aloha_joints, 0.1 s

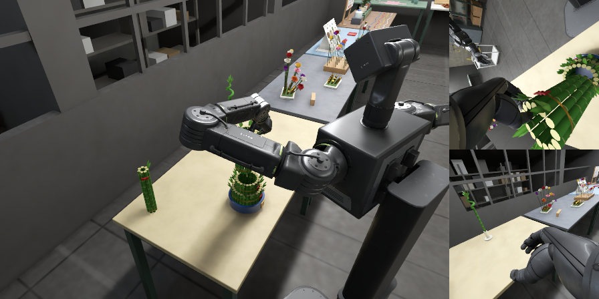R joints 81 123 -116 125 -29 4 163, 333 -424 297, 44 63 -64, 82 -58 -1, 42, tips 13 12 105, 17 66 105, 3 67 105, -11 66 102, -23 69 92. L joints 109 39 -107 122 80 -44 -48, 475 26 395, 72 -3 -69, 41 82 40, 9, tips 13 -29 103, 18 -54 108, 4 -48 105, -11 -58 102, -24 -60 92. Torso joints 935. Base. Camera -244 705 1022, 65 -47 -59, -60 -80 -1
[1.897, 0.672, -1.874, 2.129, 1.392, -0.774, -0.840, 0.11, 0.013, -0.029, 0.103, 0.018, -0.054, 0.108, 0.004, -0.048, 0.105, -0.011, -0.058, 0.102, -0.024, -0.060, 0.092, 1.407, 2.153, -2.028, 2.190, -0.508, 0.073, 2.848, 0.52, 0.013, 0.012, 0.105, 0.017, 0.066, 0.105, 0.003, 0.067, 0.105, -0.011, 0.066, 0.102, -0.023, 0.069, 0.092, 0.935, 0.000, 0.000, 0.000]

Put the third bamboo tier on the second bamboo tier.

[1.865, 0.673, -1.873, 2.165, 1.233, -0.774, -0.630, 0.00, 0.007, -0.046, 0.096, 0.018, -0.048, 0.106, 0.003, -0.039, 0.102, -0.011, -0.059, 0.102, -0.023, -0.060, 0.092, 1.407, 2.154, -2.029, 2.190, -0.509, 0.073, 2.848, 0.52, 0.013, 0.012, 0.104, 0.017, 0.066, 0.105, 0.004, 0.067, 0.106, -0.011, 0.067, 0.102, -0.023, 0.069, 0.092, 0.935, 0.000, 0.000, 0.000]
